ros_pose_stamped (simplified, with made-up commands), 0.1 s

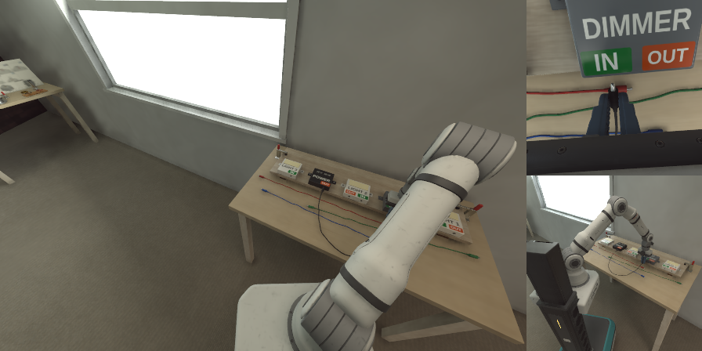R 435 -425 861, -6 3 -100, -49 -87 0, 11. Base. Camera 5 148 1551, 71 -2 -70, -2 -100 0
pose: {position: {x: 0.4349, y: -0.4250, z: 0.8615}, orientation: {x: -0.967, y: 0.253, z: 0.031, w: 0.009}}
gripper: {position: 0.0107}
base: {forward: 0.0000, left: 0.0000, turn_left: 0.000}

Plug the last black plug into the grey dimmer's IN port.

pose: {position: {x: 0.4387, y: -0.4264, z: 0.8622}, orientation: {x: -0.965, y: 0.253, z: 0.064, w: 0.014}}
gripper: {position: 0.0004}
